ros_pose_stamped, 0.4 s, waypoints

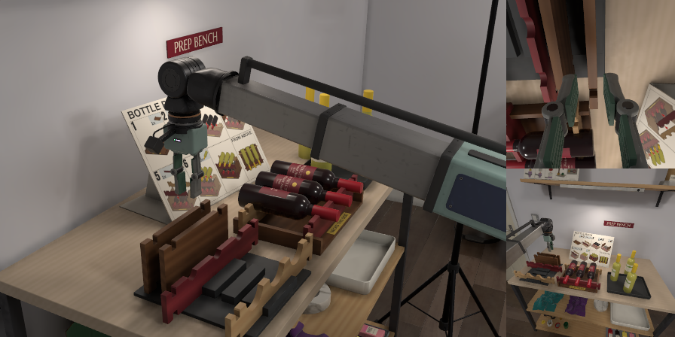R 847 -36 175, 0 0 -100, 100 -3 0, 25. Camera 244 817 642, 43 -82 -38, -88 -47 0
pose: {position: {x: 0.8469, y: -0.0363, z: 0.1752}, orientation: {x: -0.718, y: -0.696, z: -0.001, w: 0.002}}
gripper: {position: 0.0252}

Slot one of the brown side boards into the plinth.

pose: {position: {x: 0.8488, y: -0.0343, z: 0.1043}, orientation: {x: -0.715, y: -0.699, z: 0.000, w: 0.000}}
